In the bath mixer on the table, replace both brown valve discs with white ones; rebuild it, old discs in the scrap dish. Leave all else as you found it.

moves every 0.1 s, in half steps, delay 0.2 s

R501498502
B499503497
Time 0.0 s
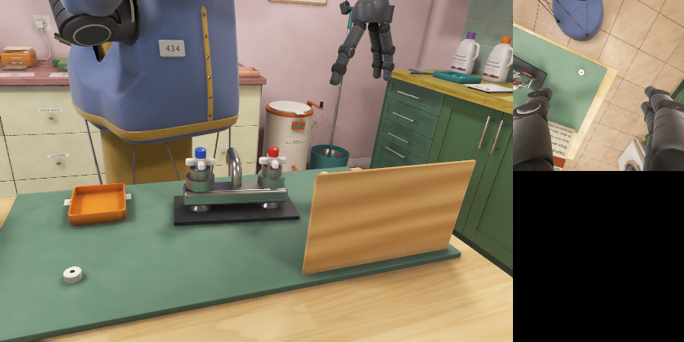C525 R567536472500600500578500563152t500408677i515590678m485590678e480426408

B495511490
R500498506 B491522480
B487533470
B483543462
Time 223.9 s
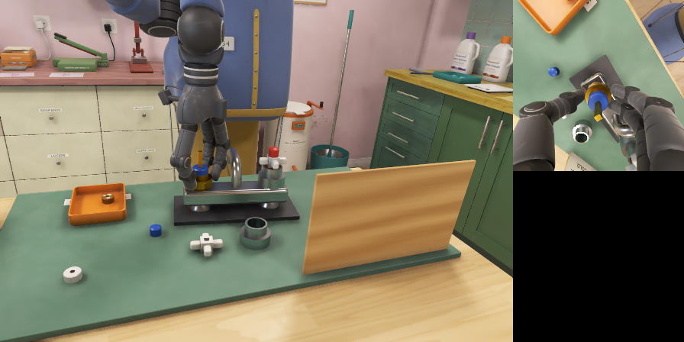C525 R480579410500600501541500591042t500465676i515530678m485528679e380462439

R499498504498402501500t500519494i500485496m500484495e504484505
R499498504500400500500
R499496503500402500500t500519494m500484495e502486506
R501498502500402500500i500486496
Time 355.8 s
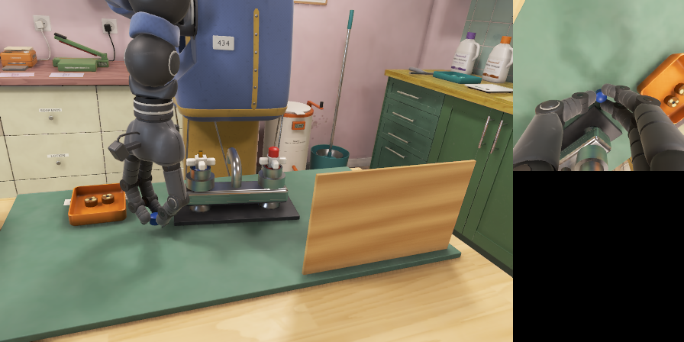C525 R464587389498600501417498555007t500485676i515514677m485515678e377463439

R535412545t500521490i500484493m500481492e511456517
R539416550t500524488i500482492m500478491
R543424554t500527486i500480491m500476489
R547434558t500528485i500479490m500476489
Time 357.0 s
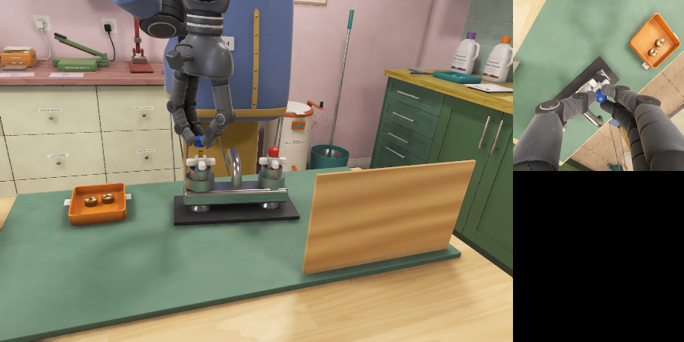C525 R480558410498600501417497556006t500485676i515514677m485514678e384444446

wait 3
R503500503
R503502503
R503506503
R503506501
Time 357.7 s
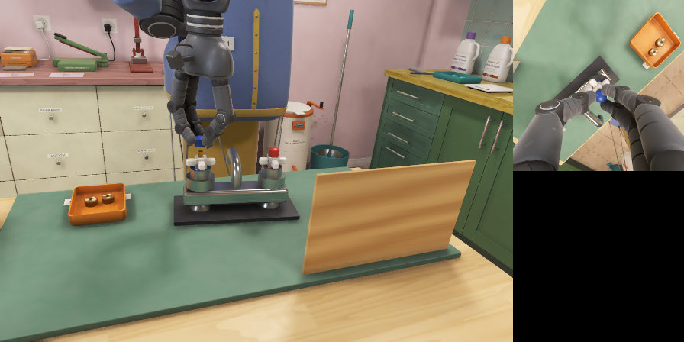C525 R480559410498600501417498555006t500485676i515514677m485514678e384445446

R503508501
R503508501
R501508504
R501506504
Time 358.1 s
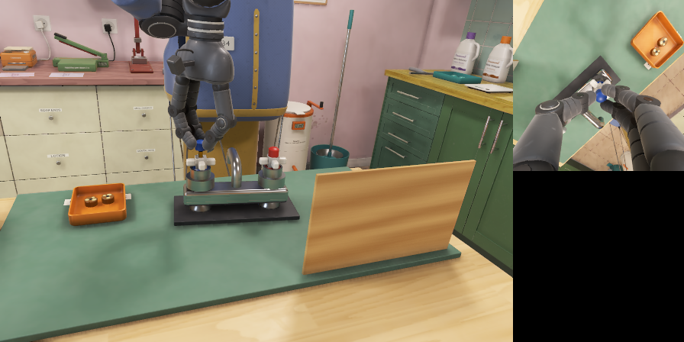C525 R481561409498600501417497555006t500485676i515514677m485514678e384446445

R501506504
R503506501
R503506501
R501506502
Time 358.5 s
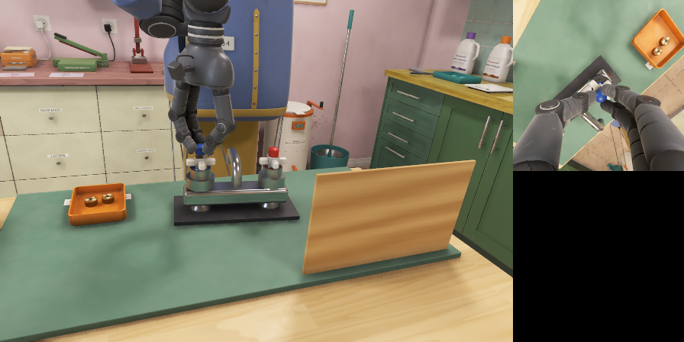C525 R481563410498600501417497555006t500485676i515514677m485514678e384447445

R501504502t500521490i500484493m500480491
hold
hold
R503500501t500525487i500481491m500477489
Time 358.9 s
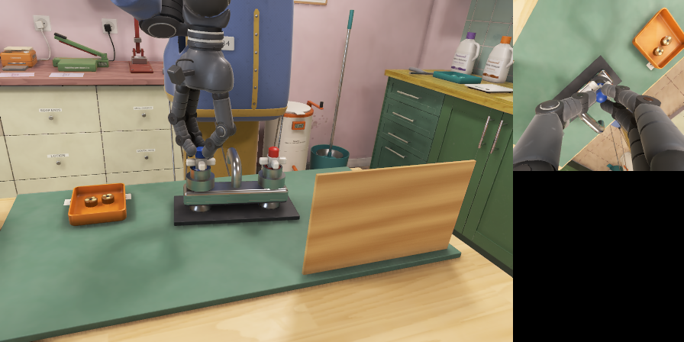C525 R481564409498600501417497555006t500485676i515514677m485514678e384448444

R503504501t500528485i500479490m500475488
R503506501
R501510502
R501514502
R501518502
R501522502
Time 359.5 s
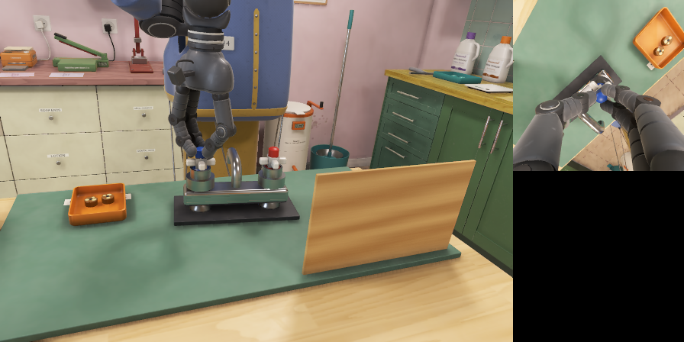C525 R481565410498600501417498555005t500486676i515514677m485514678e384448444

R501526502
R501530502
R501530502
hold
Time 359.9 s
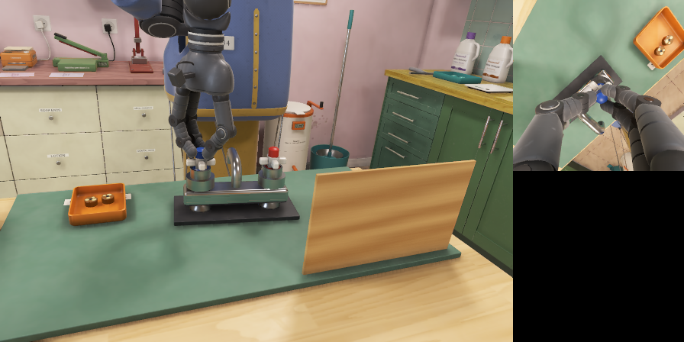C525 R481565410498600501417498556005t500486675i515514676m485514677e384449443

R501498502
hold
hold
hold
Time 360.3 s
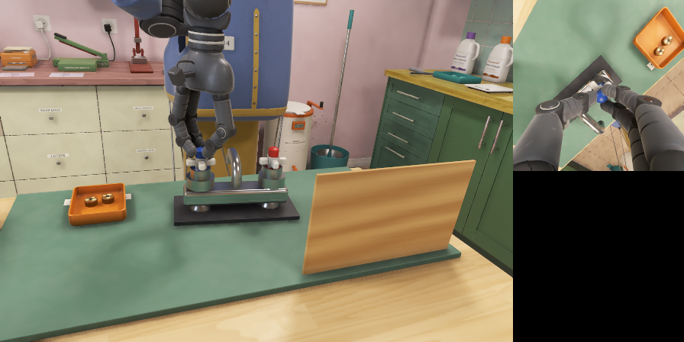C525 R481565409498600502417497555005t500487675i515515677m485515678e384449443

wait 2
Rt500525487i500480492m500477490
Rt500517492i500486495m500484494
Rt500506498i500495499m500494499
Rt500499500i500501500m500501500
Rt500498500i500502500m500502500
Rt500497499i500503499m500503499
Rt500496500i500503500m500503500
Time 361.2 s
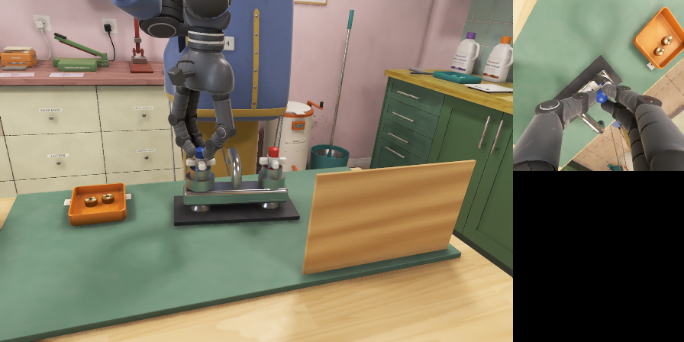C525 R481565410498600501417497555008t500485676i515516677m485516678e384449443

Rt500493500i500506500m500506500
Rt500494501i500508502m500507501
Ri500508502m500507501
Ri500504501
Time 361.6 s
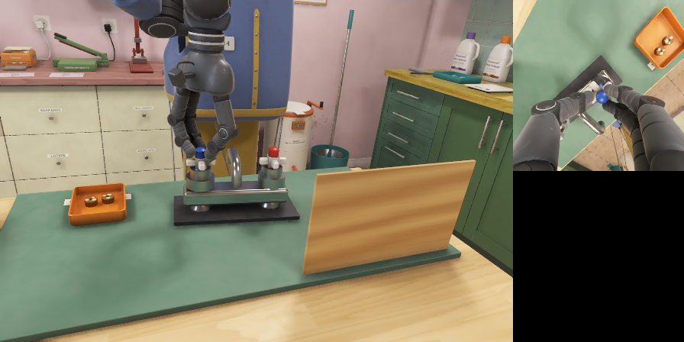C525 R481565409498600501417497555016t500480675i515519676m485518677e384449443

R501496502i500499500m500500501
R501484504i500497500m500498500
R503470503t500494501i500503500m500503500
R503454503t500485500i500512500m500513499e504470516
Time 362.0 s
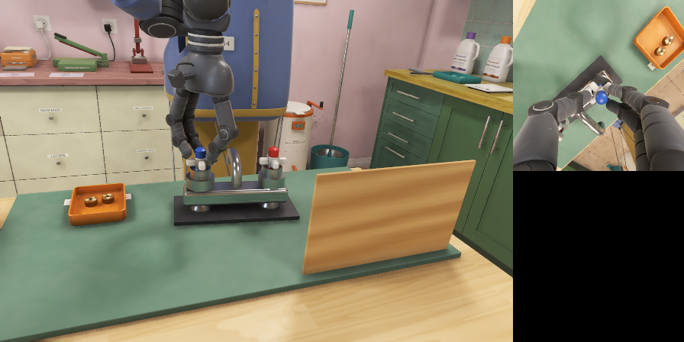C525 R481565409498600501417498555026t500477676i515525678m485525678e384449443

R501440502t500483500i500516500m500516500e509442531
R501420502e509436535
R501410504e503450533
R503408503m500503500e503454531
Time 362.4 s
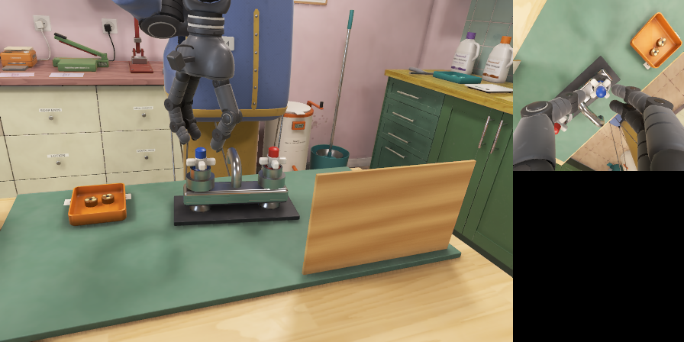C525 R481557409498600501417498556048t500464677i515534678m485534678e385441447

R503414501e513438542
R503434501e516444537
R501458504e510470522
R501480502
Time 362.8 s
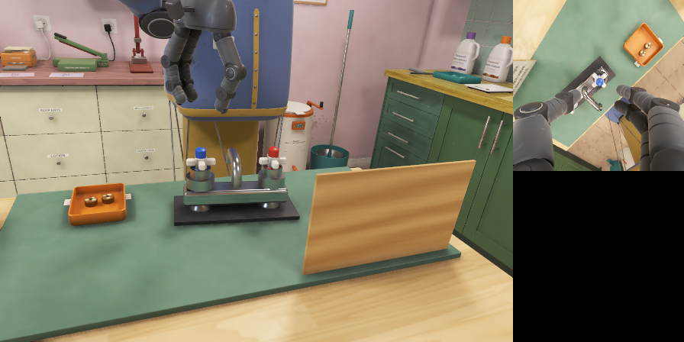C525 R481538409498600501417498555059t500458676i515540678m485540678e386429456

hold
R501498502
hold
hold
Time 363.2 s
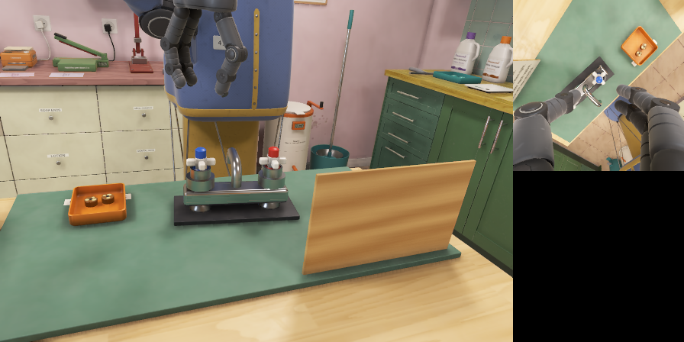C525 R481533409498600501417498555060t500458676i515540678m485541678e387424459

hold
hold
R501498504
hold
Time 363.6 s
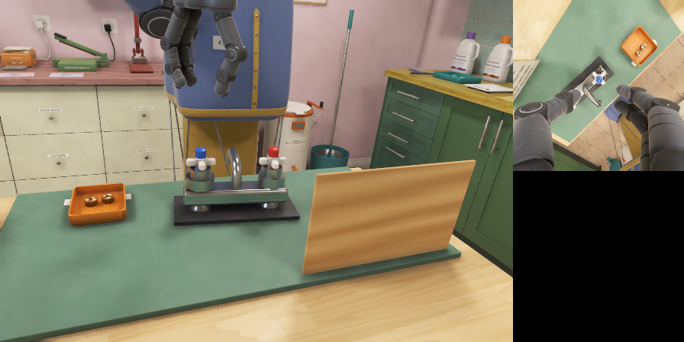C525 R481533409498600501417498555060t500458676i515540678m485541678e387424459

hold
hold
hold
hold
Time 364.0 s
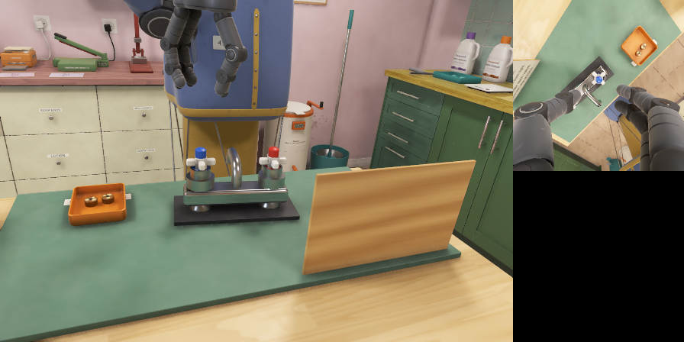C525 R481533410498600501417498555060t500458676i515540678m485541678e387424459

hold
hold
hold
hold
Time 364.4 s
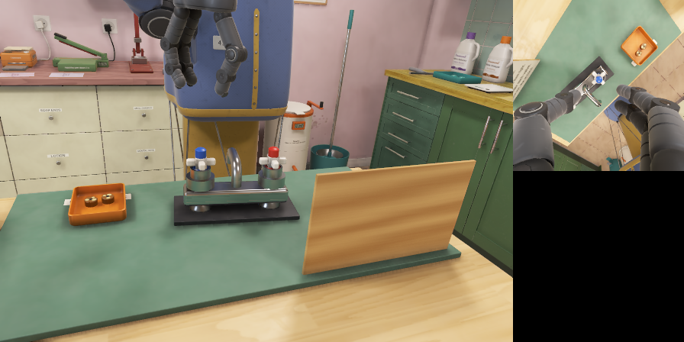C525 R481533410498600501417498555060t500458676i515540678m485541678e387424459

done
